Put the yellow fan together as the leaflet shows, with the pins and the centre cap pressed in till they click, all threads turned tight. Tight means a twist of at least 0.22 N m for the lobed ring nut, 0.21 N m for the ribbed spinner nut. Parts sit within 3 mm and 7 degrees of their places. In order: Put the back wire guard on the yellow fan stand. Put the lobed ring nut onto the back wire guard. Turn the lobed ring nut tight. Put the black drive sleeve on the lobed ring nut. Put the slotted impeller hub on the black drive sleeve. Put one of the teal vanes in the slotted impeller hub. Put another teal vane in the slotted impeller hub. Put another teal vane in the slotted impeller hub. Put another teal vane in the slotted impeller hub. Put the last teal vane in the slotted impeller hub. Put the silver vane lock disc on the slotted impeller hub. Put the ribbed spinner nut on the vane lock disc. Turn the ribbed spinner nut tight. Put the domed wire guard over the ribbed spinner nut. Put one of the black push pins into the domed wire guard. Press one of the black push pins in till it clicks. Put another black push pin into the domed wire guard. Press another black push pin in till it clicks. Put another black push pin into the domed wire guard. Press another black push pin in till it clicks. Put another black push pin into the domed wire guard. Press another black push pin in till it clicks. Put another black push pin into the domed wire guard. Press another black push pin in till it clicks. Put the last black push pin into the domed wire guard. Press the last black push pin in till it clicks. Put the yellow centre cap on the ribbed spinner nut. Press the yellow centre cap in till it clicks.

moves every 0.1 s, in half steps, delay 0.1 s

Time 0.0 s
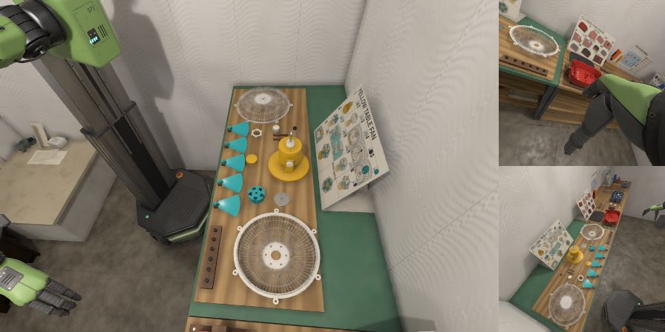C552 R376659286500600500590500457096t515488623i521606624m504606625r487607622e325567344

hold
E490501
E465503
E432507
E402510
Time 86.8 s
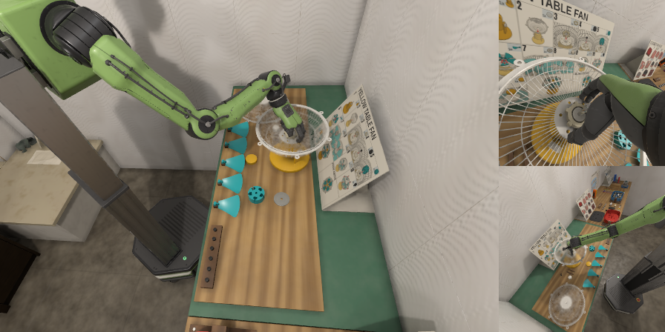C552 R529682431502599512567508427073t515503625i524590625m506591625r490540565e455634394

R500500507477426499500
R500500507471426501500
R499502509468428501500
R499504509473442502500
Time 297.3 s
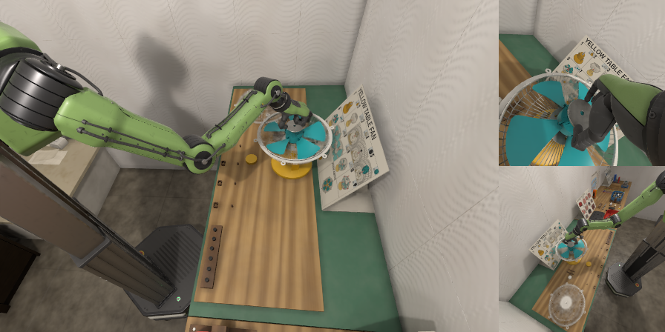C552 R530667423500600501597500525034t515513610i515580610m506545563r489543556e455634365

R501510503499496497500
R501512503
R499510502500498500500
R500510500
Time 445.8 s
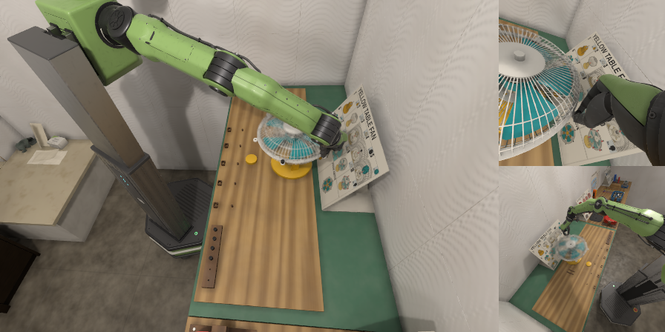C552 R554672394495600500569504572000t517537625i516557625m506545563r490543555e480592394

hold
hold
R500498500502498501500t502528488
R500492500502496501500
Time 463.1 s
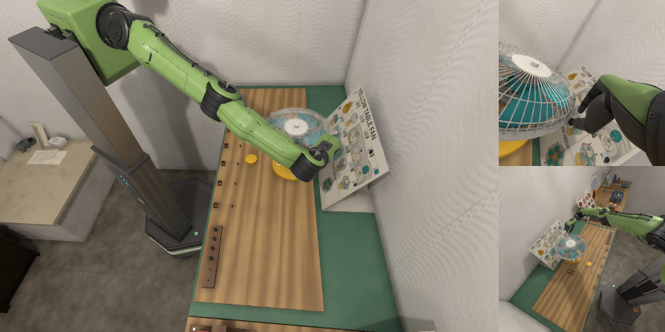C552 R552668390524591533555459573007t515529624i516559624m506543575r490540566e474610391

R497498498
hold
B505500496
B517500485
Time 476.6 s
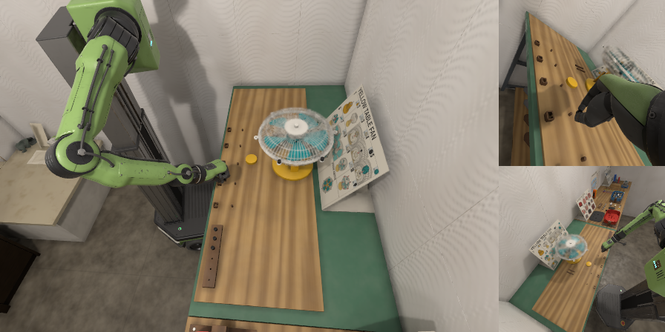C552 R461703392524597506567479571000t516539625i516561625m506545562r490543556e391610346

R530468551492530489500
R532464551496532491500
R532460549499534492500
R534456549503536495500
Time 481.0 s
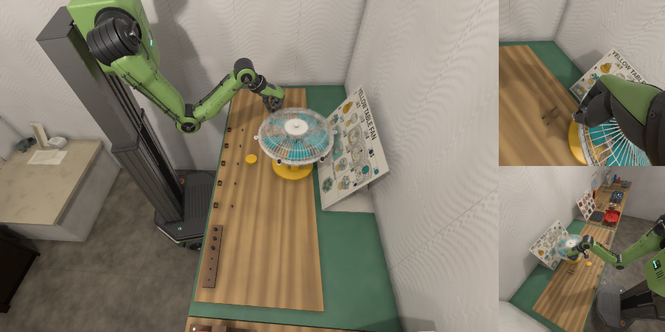C552 R512671452499600498597501526000t515538625i516560624m506545562r490543556e431663435

R498512500500500502500
Rt504527487i505474488
hold
R498504498
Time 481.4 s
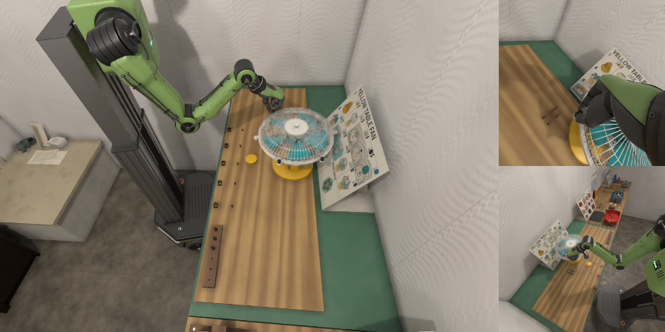C552 R512672452499600498597501526000t514539624i516560625m506545562r490543556e430664435

hold
R498502498
hold
hold
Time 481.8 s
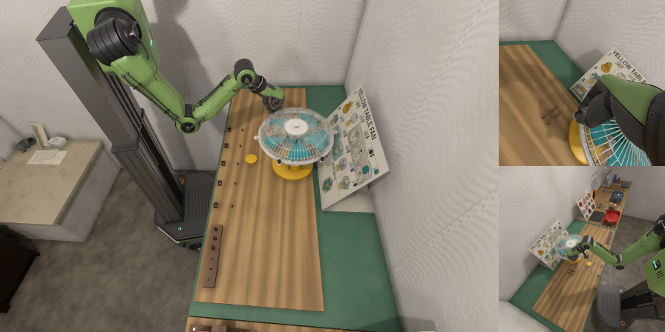C552 R512672452499600498597502526000t514539624i516560625m506545562r490543556e430664435

Rt506527488
hold
R498506498
R498508498
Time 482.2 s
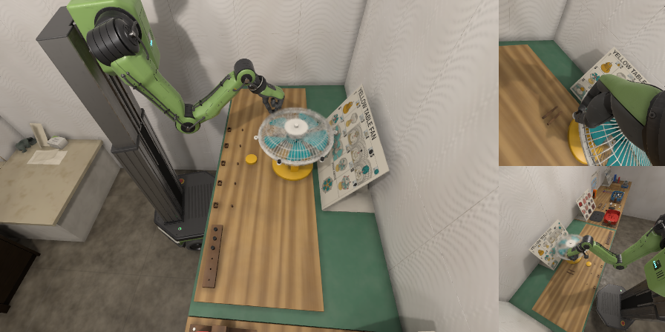C552 R512672452499600498597502526000t515539624i516560625m506545562r490543556e430663435

R498510498
hold
hold
R496504501
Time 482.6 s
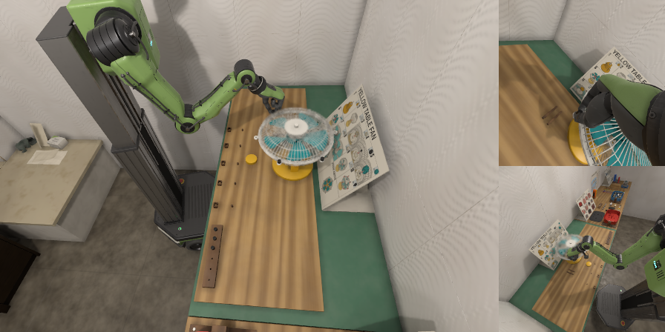C552 R512672452499600498597501525000t516538624i516559624m506545562r490543556e430664435

hold
hold
R498506498
hold
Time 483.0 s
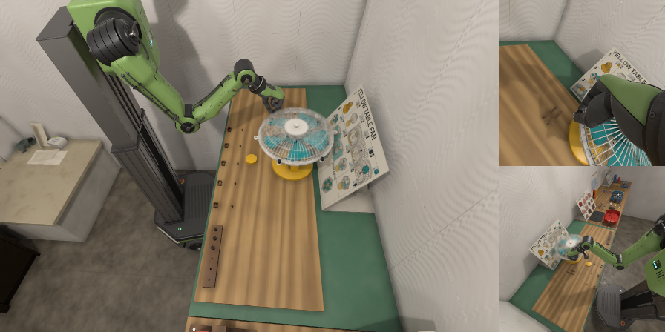C552 R512672452499600498597501526000t516538624i516559624m506545562r490543556e430664435

Rt502522491i503481492
Rt501507498i501493498
Rt500499500i500501500
Rt500498500i500502500
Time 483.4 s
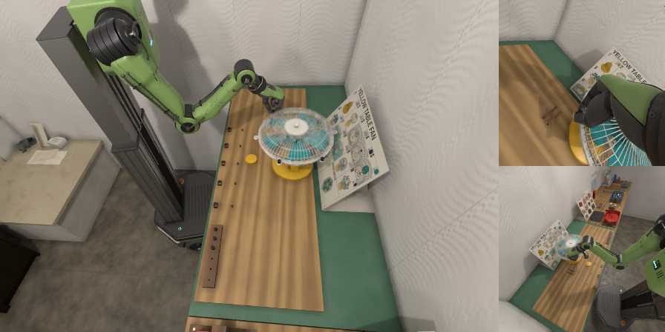C552 R512672452499600498597502526000t517537625i516560625m506545562r490543556e430664435

Rt500497500i500503500
Rt500496500i500503500
Rt499493499i500505500m500499505r500498504
Rt499494500i500506501m500499504r500499505
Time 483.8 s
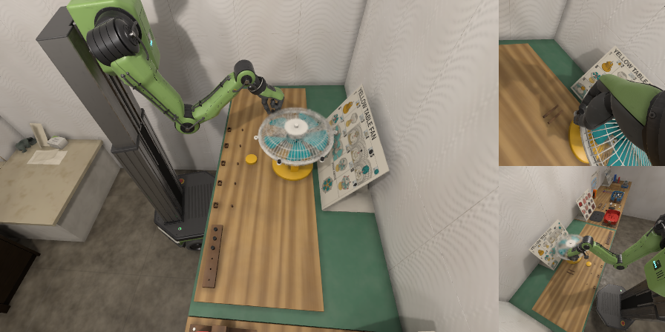C552 R511673452498600498597502526005t516534625i516563625m506545562r490543556e430664435

R500498500t499496500i499506501m500499508r500499506
R500488500i499505501m500500505r500499506
R500480500500500498500m500500503r500499505
R498482500502502491500i500498500m500500502
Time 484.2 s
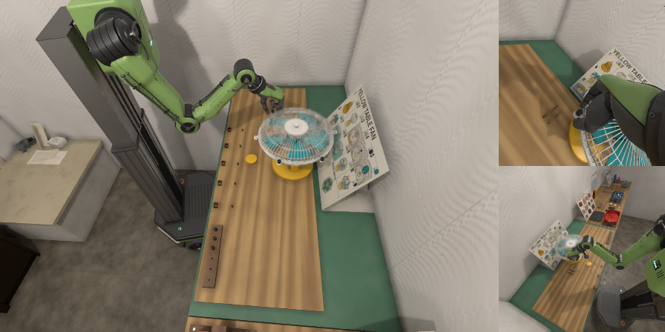C552 R511671452499600498597502526013t515529625i515570626m506543570r490541563e430664435

R492490500505502483500i500494500m500500502
R487496498506504477500
R485496497507504472500m500500502
R485496497509504470500m500500502
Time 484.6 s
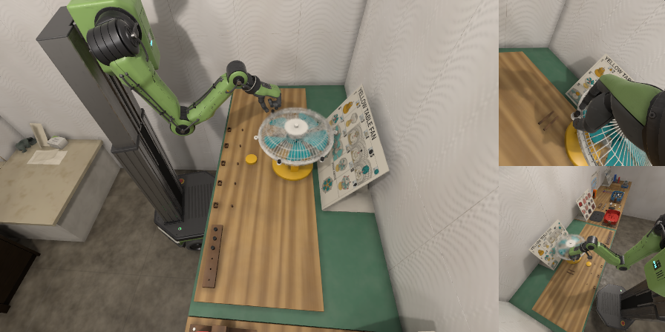C552 R511669452509600500597491524011t515529625i515567626m506543572r490541565e425665435

R485498497508504468500m500500502r500499501
R486498499507504472500
R487498498508504476500
R491500498507504480500
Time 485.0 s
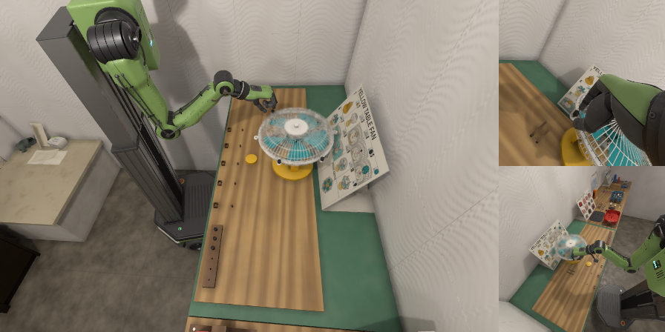C552 R508668451531595505593469520011t515529625i515565626m506543574r490540566e410669433

R494504499504502487500
hold
hold
hold
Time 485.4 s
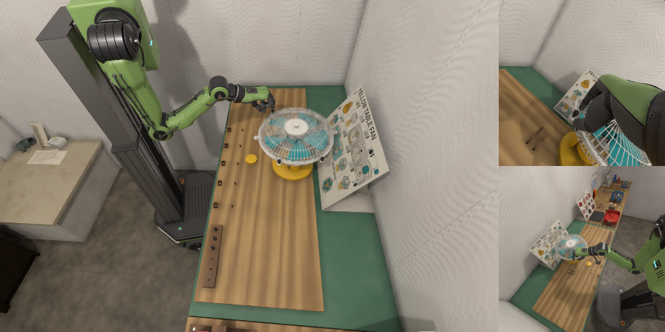C552 R507668451540591508590459517011t515529625i515565626m506543574r490540566e403669432

hold
R500508502
R501514504
R500516502
R500512500
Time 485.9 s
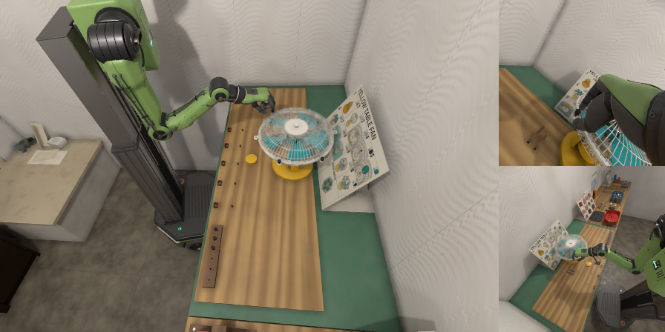C552 R507670452540591508590459517011t515529625i515565626m506543574r490540566e402669433

R498510500
R496510499
R496510499i500498499
R496510499i500496499
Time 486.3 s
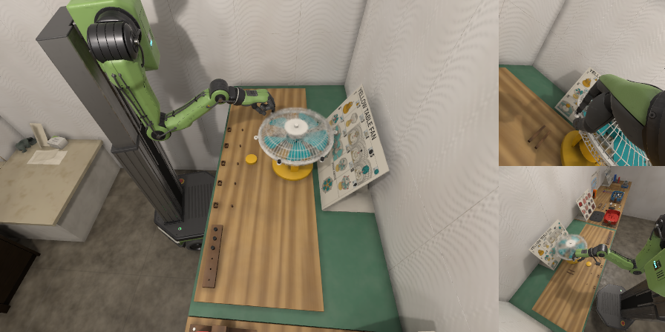C552 R507671452541591508589459517012t515529625i515568626m506543574r490540566e401669432

R498510498i501494499
Ri501493499
Ri501491498
hold
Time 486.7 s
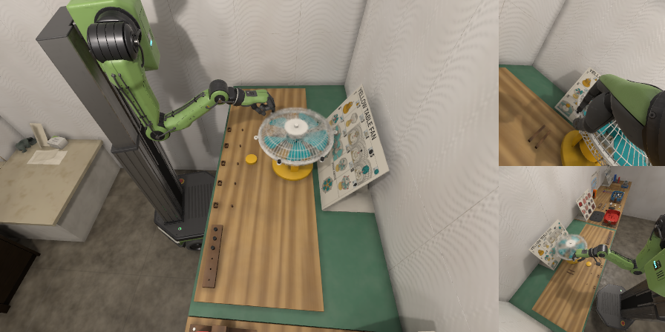C552 R507672452541591508589458517013t515529625i515570626m506543574r490540566e400669432

Ri501490498
R496514499i501489498
R493522497
R491528498i502488497
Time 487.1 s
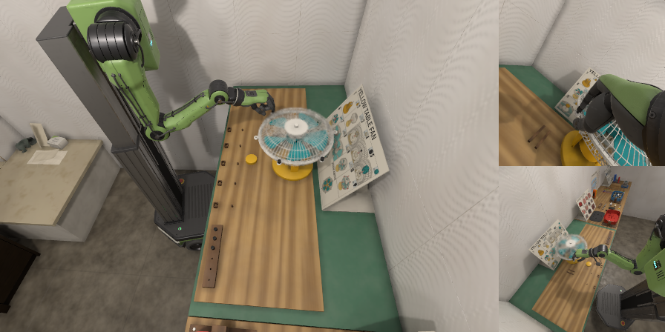C552 R507672452542591508589458517013t515529625i514569626m506543574r490540566e400669432

R491530498499500506500i502486497
R493532497i503483496
R493534497i503480496
Ri503478496
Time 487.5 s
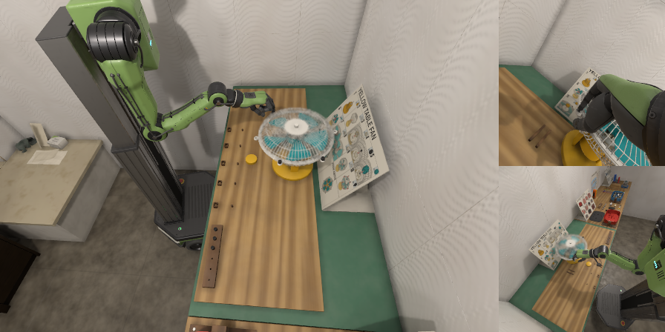C552 R506673451543590508588456516015t515529625i514573626m506543574r490540566e398669432

R494532499i503477495
Ri504475494
Ri504473494
R498524498i505472493
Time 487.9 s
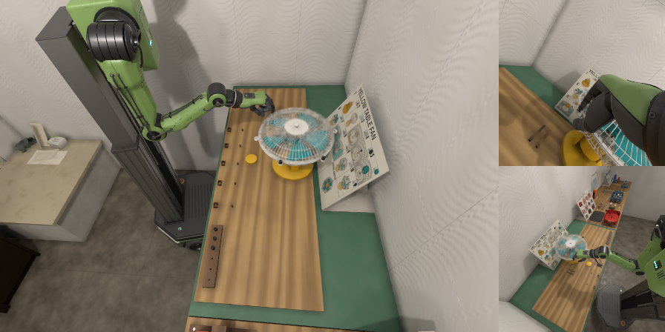C552 R506673451544590508588455516015t515529625i514573626m506543574r490540566e397669432

R500516500i505471492
R502510500i505471491
R502504500i503473491
R502496498
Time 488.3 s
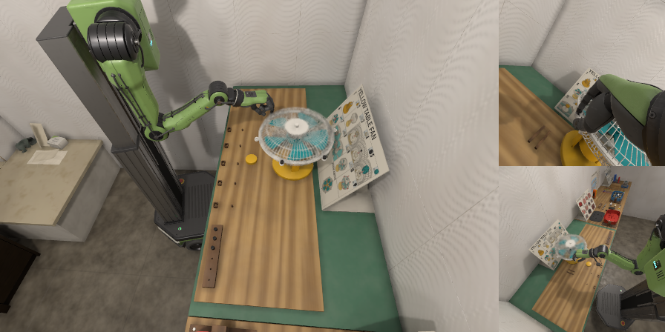C552 R507672452542590508589457517010t515529625i517564625m506543574r490540566e399669432

R500492498
R502490498i502488495
R506482499i498513505
R504488499i497520507
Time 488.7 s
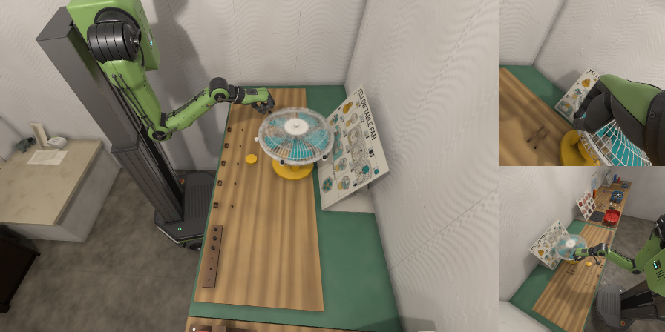C552 R507669451540591508590459517000t515529625i519543618m506543574r490540566e402669432

Ri497519507
Ri498511503
hold
R498502500
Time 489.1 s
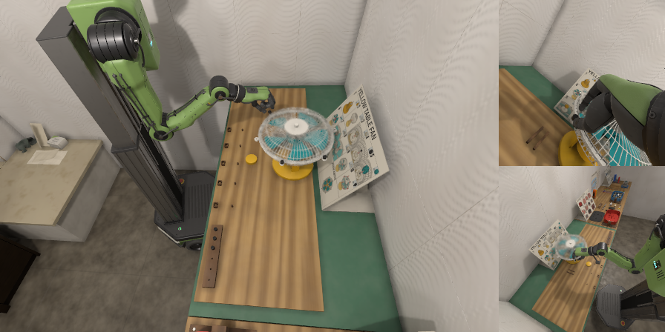C552 R507668451540592507590460517010t515529625i515563625m506543574r490540566e404669432

R487506498
R479512498
R483514497
R494514499
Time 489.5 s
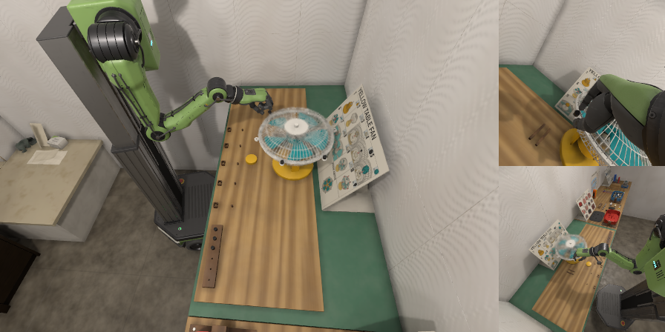C552 R505670451540592507590460517010t515529625i515564625m506543574r490540566e401669432

R502512500
R504508501500500500500
R506508499
R508508499
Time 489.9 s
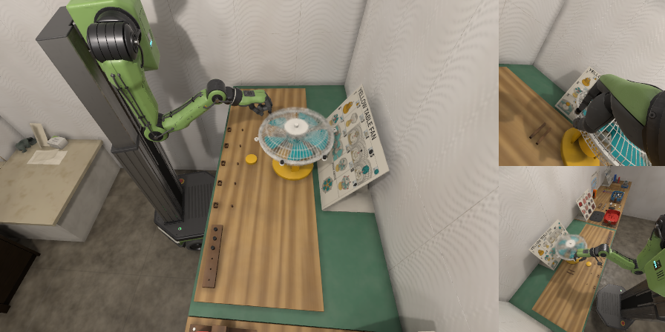C552 R505671451540591507590459517010t515529625i515564625m506543574r490540566e399669432

R511506496
R511506496500502502500
Ri500502501
hold
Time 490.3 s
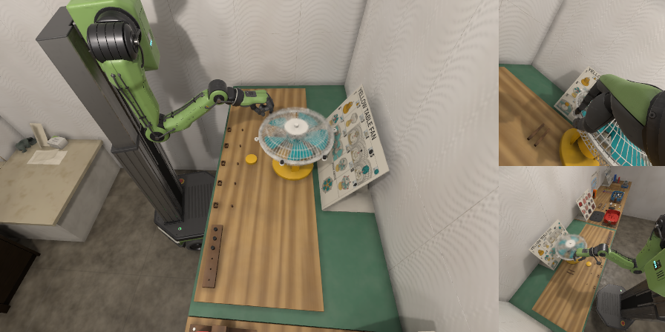C552 R506671450540591507590459516011t515529625i515565625m506543574r490540566e400669431

hold
hold
R498508500i500498499
R496512501
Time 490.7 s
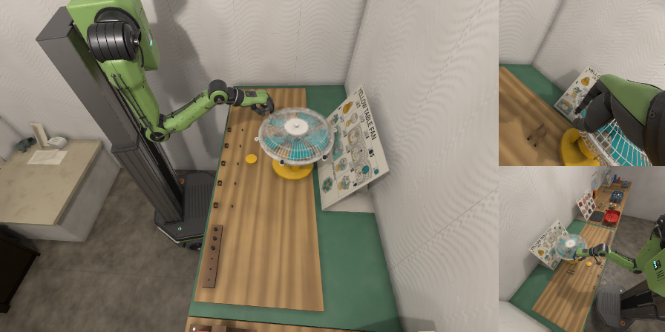C552 R506671450540591507590459516012t515529625i515567626m506543574r490540566e401669431

R494516501
R494520501i500496499
R496524501i501494499
R496528501i501491499
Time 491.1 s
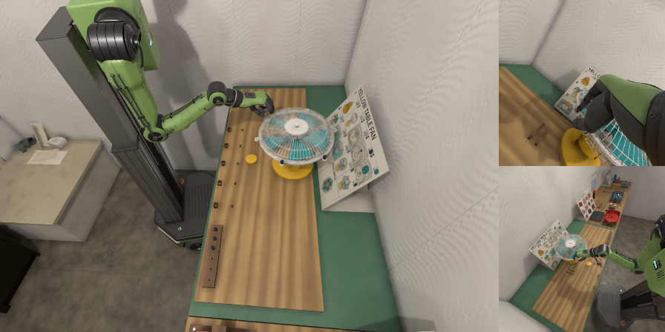C552 R506672450541591508589458516014t515529625i514571626m506543574r490540566e399669431

R496528501i502489498
R496528501i502486498
R496530501i502484498
Ri503482497
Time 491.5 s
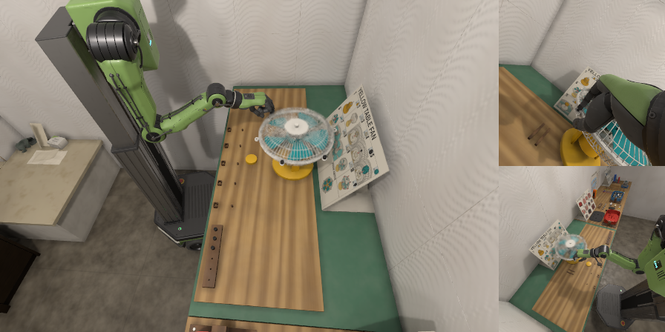C552 R505673450543590508589456515015t515529625i514574626m506543574r490540566e397669430

Ri503480497
R498526502i503478496
R500520502i504476495
R500514502i504475495
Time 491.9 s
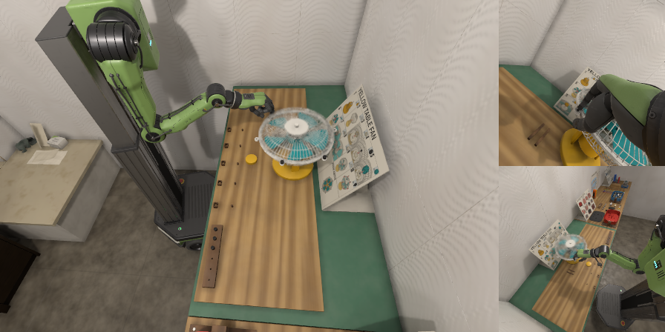C552 R505673450544590508588456515015t515529625i514573626m506543574r490540566e397669430

R502510502i504475494
R502508502i504478494
hold
R498512500i502485495
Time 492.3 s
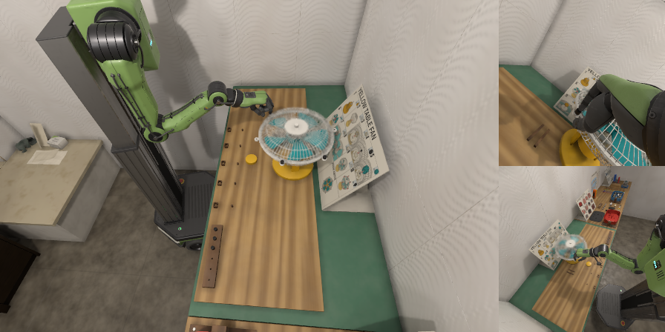C552 R506672450542590508589457515009t515529625i516562625m506543574r490540566e399669431

hold
Ri501489496
Ri502490497
R498516500499500504500i501492497
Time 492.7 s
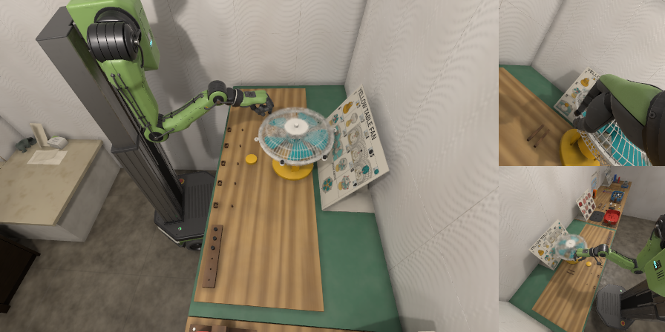C552 R506671450542590508589457516007t515529625i516559624m506543574r490540566e399669431

hold
R498512500i501494498
R500508500i501495498
R502504500i501496499
R502504500i500497499
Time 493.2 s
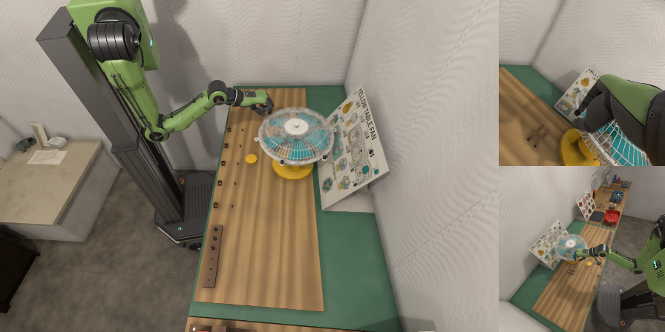C552 R506671450541591508589458516007t515529625i516559624m506543574r490540566e400669431

Ri500498500
R500504500i499500500
Ri500501501
R502506500i499502501
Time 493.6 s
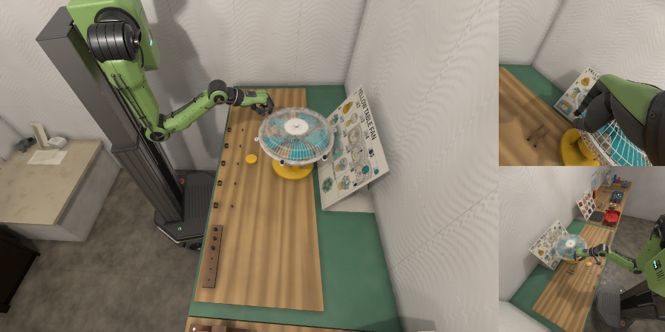C552 R506671450541591508590459516007t515529625i516559624m506543574r490540566e400669431

Ri499503501
Ri499504501
Ri499505501
Ri499505501
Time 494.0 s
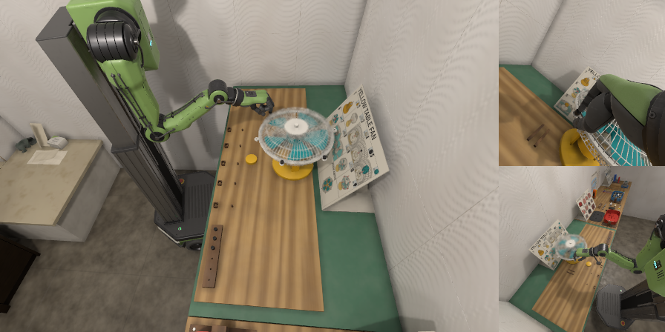C552 R506671450541591508590458516008t515529625i516560625m506543574r490540566e400669431

Ri499504500
Ri499503500
hold
hold
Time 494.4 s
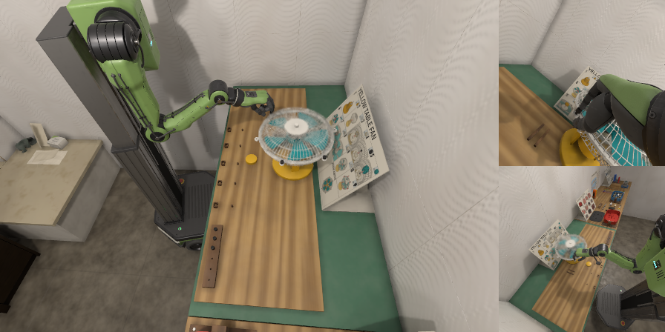C552 R506672450541591508590459516011t515529625i515566625m506543574r490540566e400669431

Ri500499500
hold
R500504500i500498500
R498508500i500497500
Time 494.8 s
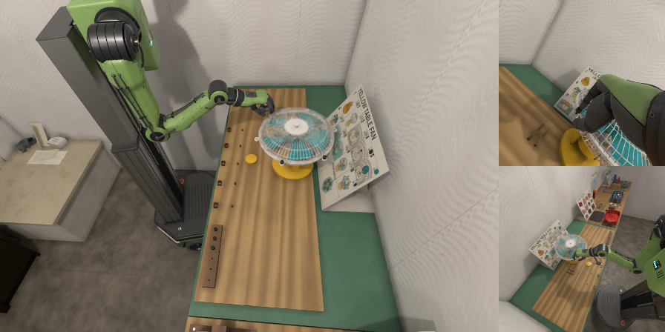C552 R506672450540591507590459516012t515529625i515567626m506543574r490540566e400669431

R498514500
R496518501
R496522501i501494499
R498524502i501492498
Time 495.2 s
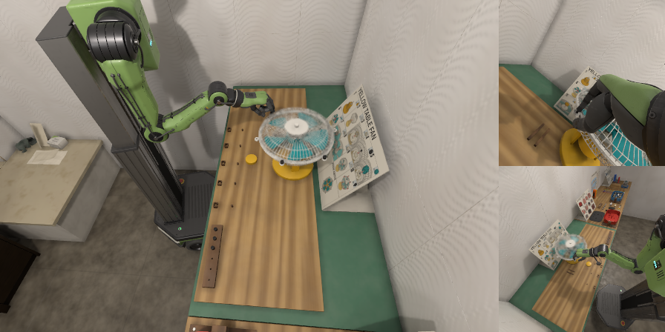C552 R506672450542591508589458516013t515529625i514570626m506543574r490540566e399669431

R498524502
Ri502488498
Ri502487498
Ri502485498
Ri502484497
R498526502i503483497
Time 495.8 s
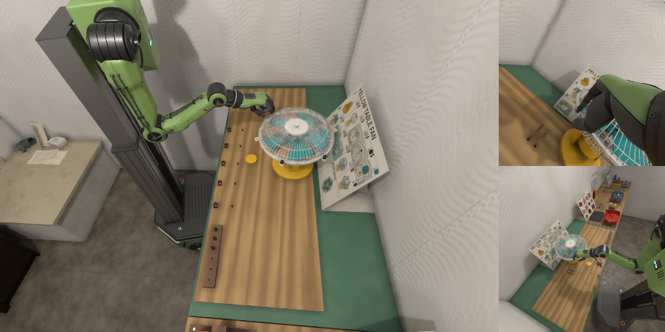C552 R506673450543590508589456515014t515529625i514572626m506543574r490540566e398669431

R498532502i503482497
R494538503i503481496
R494542503i503480496
R494546503i504478495
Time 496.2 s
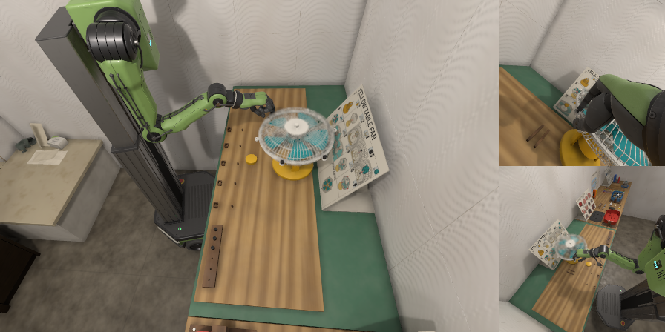C552 R506673450544589508588455515014t515529625i514572626m506543574r490540566e397669431

R494544503i504476495
R492544501i504475494
R494544501i504474494
R496544501i504473493
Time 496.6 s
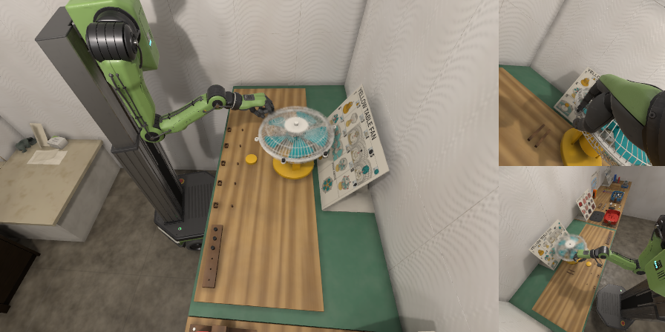C552 R505674451545589508588454515014t515529625i514572626m506543574r490540566e396669431

R496544501i504472493
Ri504472492
Ri505472492
hold
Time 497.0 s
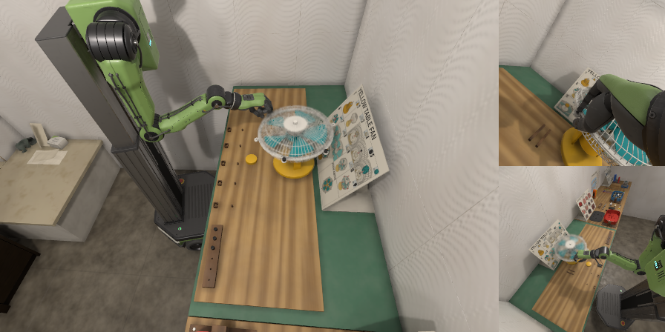C552 R505674451545589508587454515012t515529625i515567626m506543574r490540566e395669431

Ri503476492
Ri501480493
Ri501483495
Ri502486496
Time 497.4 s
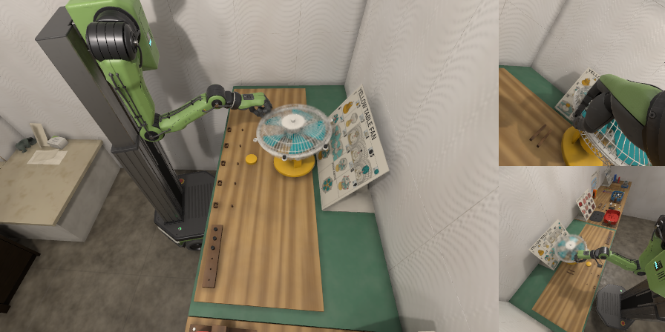C552 R505674452545589508588454515007t515529625i517558623m506543574r490540566e396669431

Ri501490497
Ri500493498
R501544496t500502499i499495499
R501542496i499496500
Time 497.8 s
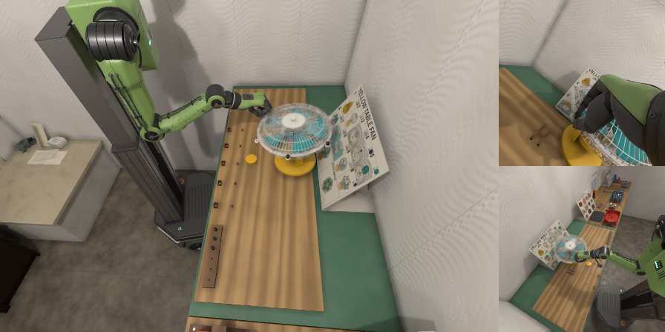C552 R504674451544589508588455515007t515527625i517554623m506543574r490540566e396669431

R503538493t500502499i499497500
R505534493t500501500i499497500
R507532495t500499500i499495499
R506528497
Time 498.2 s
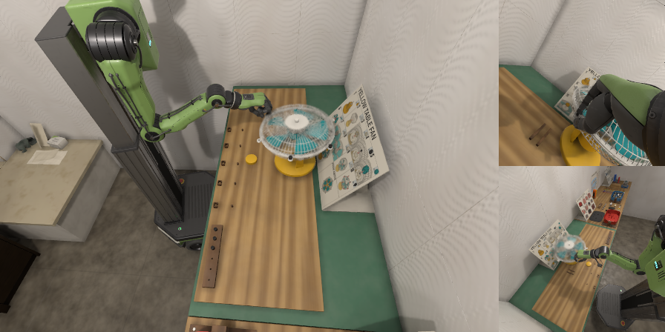C552 R505674451544589508588455515009t515530624i515564625m506543574r490540566e396669431

R504524499
R504520499
R504516499i501487498
R504510499i501488497
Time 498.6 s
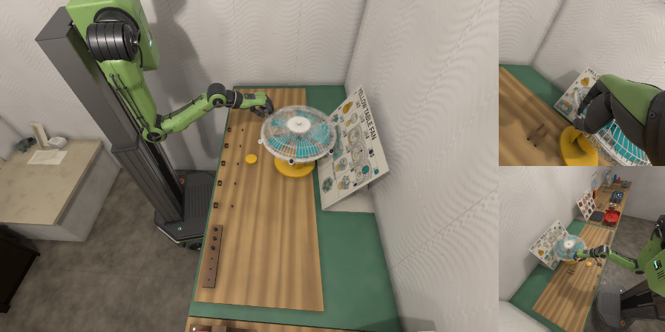C552 R506673450543590508589456515011t515529624i515567626m506543574r490540566e398669430

R502506500i501489497
R502502500
R500500500
R498500498
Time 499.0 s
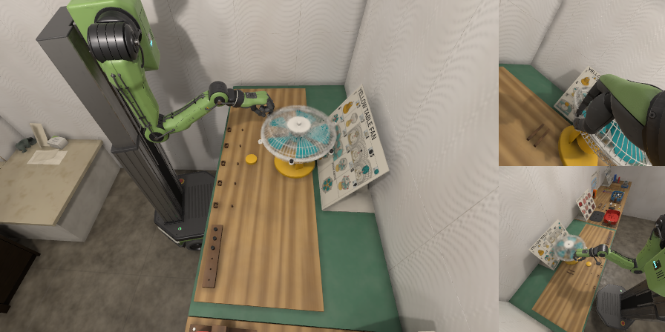C552 R507672450541591507589458516009t515529624i515562625m506543574r490540566e400669430

R498500498i500494499
hold
R498504500i499496499
Ri499497499
